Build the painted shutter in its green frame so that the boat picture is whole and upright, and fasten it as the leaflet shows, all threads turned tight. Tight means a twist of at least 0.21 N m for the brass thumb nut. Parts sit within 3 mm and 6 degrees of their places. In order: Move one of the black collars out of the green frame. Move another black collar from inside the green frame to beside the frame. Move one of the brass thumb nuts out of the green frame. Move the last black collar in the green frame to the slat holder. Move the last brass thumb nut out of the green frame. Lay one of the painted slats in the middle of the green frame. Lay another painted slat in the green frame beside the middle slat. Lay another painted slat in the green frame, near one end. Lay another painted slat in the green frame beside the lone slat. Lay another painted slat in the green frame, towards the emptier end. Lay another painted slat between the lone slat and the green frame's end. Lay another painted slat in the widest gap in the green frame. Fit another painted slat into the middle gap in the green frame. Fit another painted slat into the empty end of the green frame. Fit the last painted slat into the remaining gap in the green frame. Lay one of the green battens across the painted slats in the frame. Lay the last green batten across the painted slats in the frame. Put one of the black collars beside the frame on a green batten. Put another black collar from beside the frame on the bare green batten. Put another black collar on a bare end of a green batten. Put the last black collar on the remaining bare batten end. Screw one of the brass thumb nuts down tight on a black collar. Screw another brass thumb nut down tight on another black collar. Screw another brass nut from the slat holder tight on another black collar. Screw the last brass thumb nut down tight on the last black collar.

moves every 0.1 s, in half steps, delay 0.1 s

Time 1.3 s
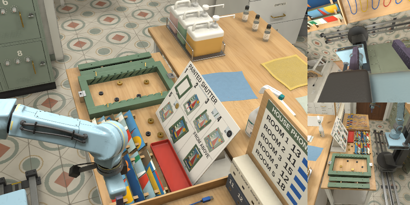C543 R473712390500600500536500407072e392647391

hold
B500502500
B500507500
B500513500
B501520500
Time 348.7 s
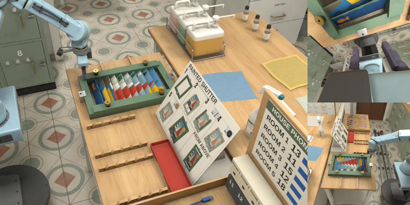C543 R424743567500600500524500403050e352652566

hold
hold
hold
hold
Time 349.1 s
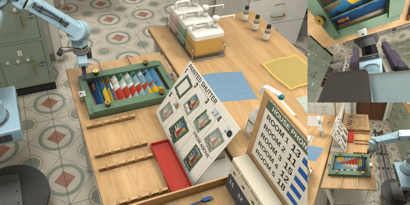C543 R424743567500600500524500403050e352652566

done
